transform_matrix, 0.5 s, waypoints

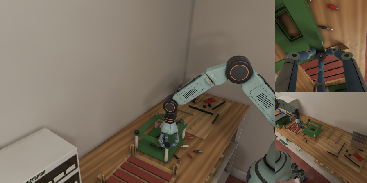R 501 160 953, 0 0 -100, -65 76 0, 34, tips 0 -25 147, 21 12 146, -21 12 147. Base. Camera 64 1044 1739, 53 -73 -44, -80 -60 2
matrix: -0.757 -0.653 -0.002 0.501 -0.653 0.757 -0.002 0.160 0.003 0.000 -1.000 0.953; gripper: 0.034; thumb: 0.000 -0.025 0.147; index: 0.021 0.012 0.146; middle: -0.021 0.012 0.147
base: 0.000 0.000 0.000

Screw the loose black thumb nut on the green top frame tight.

matrix: -0.728 -0.685 -0.002 0.501 -0.685 0.728 -0.002 0.160 0.003 0.000 -1.000 0.953; gripper: 0.023; thumb: 0.000 -0.019 0.147; index: 0.017 0.010 0.146; middle: -0.016 0.009 0.147
